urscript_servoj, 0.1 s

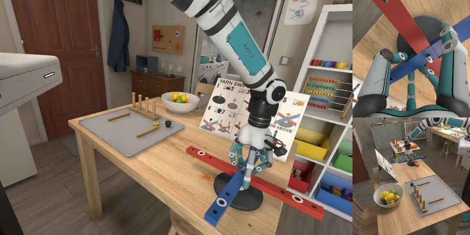R joints -3 69 62 -3 50 -123, 733 30 823, -2 -4 -100, -62 78 -2, 36, tips 0 -27 146, 89 -29 145, 15 21 145, -15 21 146, -89 -29 145. Torso joints 754. Base. Camera 394 -360 1175, 21 89 -40, 98 -19 8
servoj([-0.0577, 1.2049, 1.0780, -0.0512, 0.8741, -2.1489])
rq_move(196)
set_thumb([0.000, -0.027, 0.146])
set_index([0.089, -0.029, 0.145])
set_middle([0.015, 0.021, 0.145])
set_ring([-0.015, 0.021, 0.146])
set_little([-0.089, -0.029, 0.145])
set_torso([0.754])
set_base([0.000, 0.000, 0.0000])

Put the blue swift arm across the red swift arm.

servoj([-0.0657, 1.1544, 1.0970, -0.0512, 0.9066, -2.1509])
set_thumb([0.000, -0.026, 0.146])
set_index([0.090, -0.029, 0.144])
set_middle([0.015, 0.021, 0.146])
set_ring([-0.015, 0.020, 0.145])
